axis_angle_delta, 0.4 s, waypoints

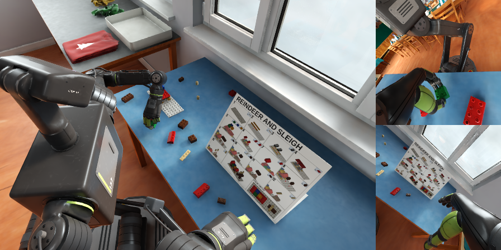R 380 -244 337, 0 0 -100, 83 56 0, 96, tips 15 -12 123, 21 106 124, 4 106 125, -13 107 122, -28 104 102. L 180 368 60, 0 1 -100, 39 92 1, 26, tips 15 -26 124, 24 -67 125, 6 -67 125, -10 -41 57, -22 -41 52. Base. Camera 316 -372 875, 3 66 -75, 100 -8 -2

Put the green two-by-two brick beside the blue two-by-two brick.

right position: 0.0 0.0 0.0
left position: 0.1 5.6 1.2; rotation: -0.01 -0.02 1.00 10.3; gripper: 1.2; thumb: 0.3 -2.5 -0.8; index: -0.1 1.2 -0.3; middle: -0.1 1.3 -0.5; ring: -0.1 -0.3 -0.1; little: 0.0 0.0 0.0
base: 0.0 0.0 0.0
